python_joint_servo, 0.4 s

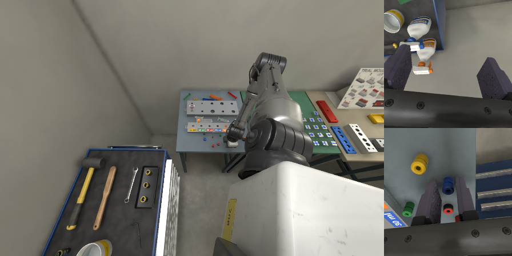R joints 13 87 -100 119 7 -32 66, 62 -463 34, 0 0 -100, -31 95 0, 24. L joints 16 107 6 113 114 -103 25, 338 487 578, 0 0 -100, 0 100 0, 94. Torso joints 551. Base. Head -71 60. Camera 182 -63 824, 16 -48 -86, -95 -32 0
right.servo_j([0.236, 1.521, -1.748, 2.073, 0.119, -0.555, 1.158])
right.gripper.move(0.024)
left.servo_j([0.271, 1.869, 0.104, 1.975, 1.997, -1.794, 0.428])
left.gripper.move(0.094)
torso.move(0.551)
base.move(0.000, 0.000, 0.000)
head.move(-1.241, 1.040)

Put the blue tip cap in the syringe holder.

right.servo_j([0.233, 1.505, -1.746, 2.055, 0.115, -0.553, 1.163])
right.gripper.move(0.010)
head.move(-1.239, 1.040)
